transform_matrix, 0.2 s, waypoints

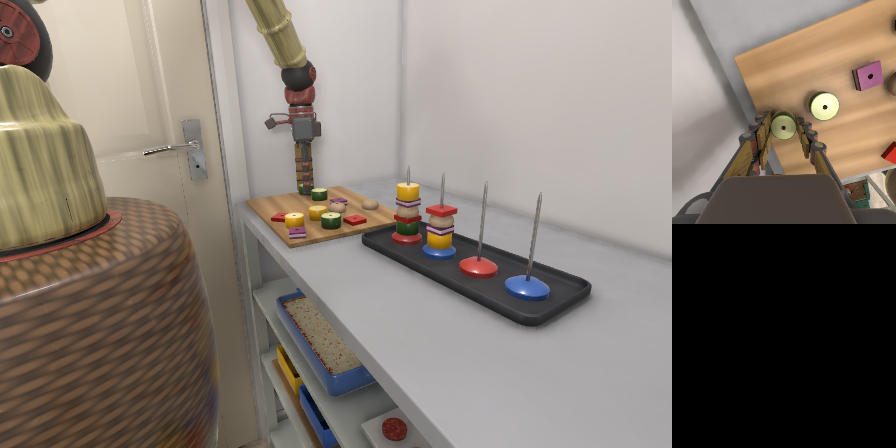R 661 237 38, 1 0 -100, -63 -78 0, 38. Camera -20 -510 279, 69 65 -33, 68 -74 -3
matrix: 0.780 -0.626 0.007 0.661 -0.626 -0.780 0.000 0.237 0.006 -0.005 -1.000 0.038; gripper: 0.038

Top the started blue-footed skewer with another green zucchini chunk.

matrix: 0.780 -0.626 0.007 0.660 -0.626 -0.780 0.000 0.235 0.005 -0.004 -1.000 0.059; gripper: 0.034
